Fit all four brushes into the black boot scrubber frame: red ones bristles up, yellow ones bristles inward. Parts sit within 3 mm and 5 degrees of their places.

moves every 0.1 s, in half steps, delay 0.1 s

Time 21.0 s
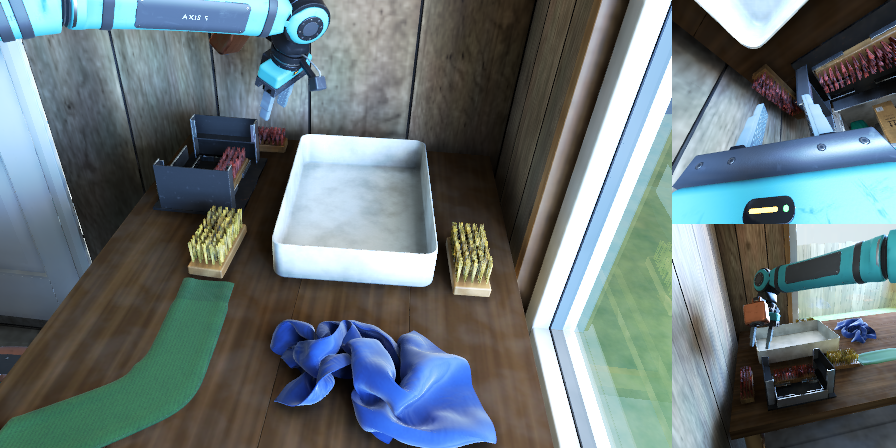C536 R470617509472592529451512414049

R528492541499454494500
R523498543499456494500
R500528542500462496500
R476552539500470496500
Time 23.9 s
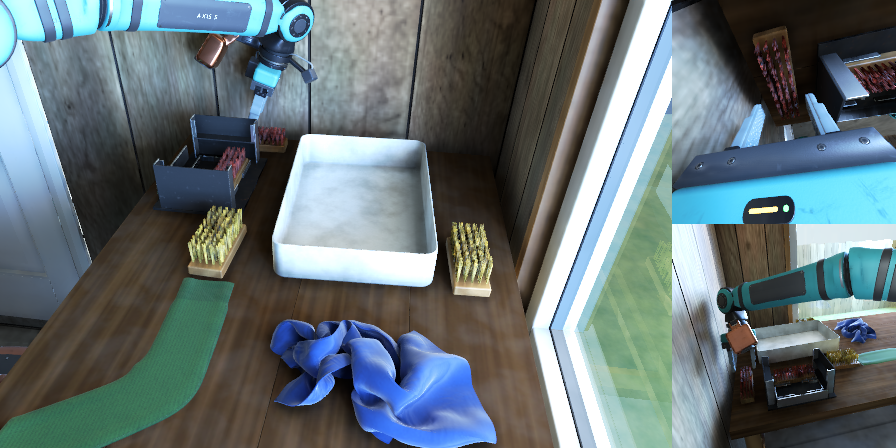C536 R457629525467594503492500400058

R468540501500502500500
R458554502
R461548502
R473534502
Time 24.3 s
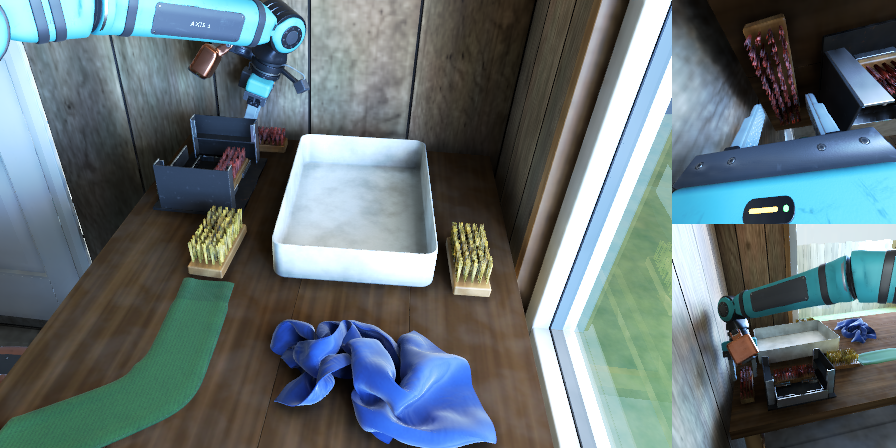C536 R452636525467594503491500400058

R484518499
hold
hold
hold
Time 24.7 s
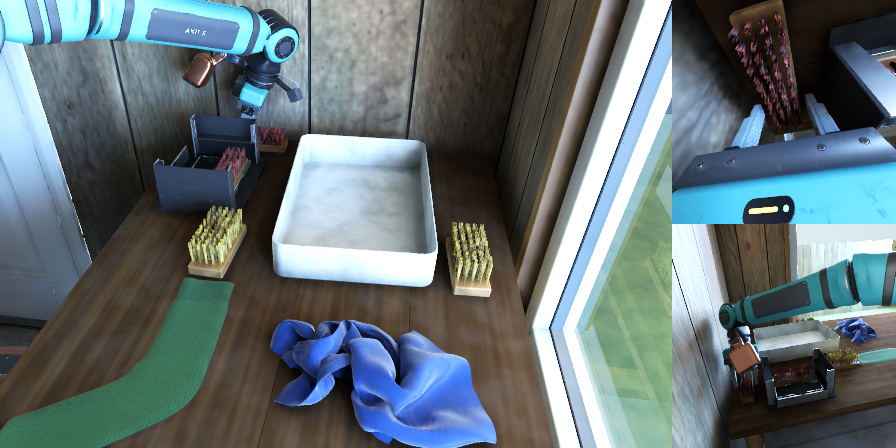C536 R449640525467594503491500400058

R500496500500500500460
R500498500500500500460
R498498499500500500460
R498498499500500500463
hold
